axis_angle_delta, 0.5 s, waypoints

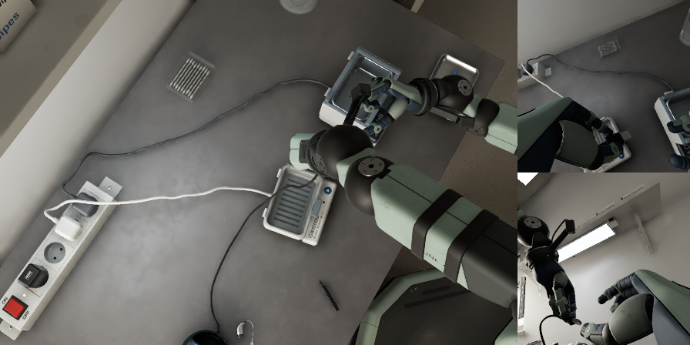R 515 259 187, -49 87 -4, 66 41 63, 19, tips 12 17 105, 13 62 106, 5 37 63, -8 34 56. L 480 330 193, 7 -53 -84, -37 -80 47, 5, tips 13 -27 105, 13 -51 106, 6 -37 56, -8 -35 50. Camera 258 506 1037, 24 -7 -97, -23 -97 1

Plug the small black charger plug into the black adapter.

right position: 0.0 0.0 0.0; gripper: 1.9; thumb: 0.0 0.0 0.0; index: 0.0 0.0 0.0; middle: 0.0 0.0 0.0; ring: 0.0 -0.1 0.0
left position: 0.0 -1.2 -0.3; rotation: 0.09 0.53 0.85 19.5; gripper: 0.0; thumb: 0.0 -0.5 -0.1; index: 0.1 0.5 -0.1; middle: 0.0 0.0 0.0; ring: 0.0 0.0 0.0
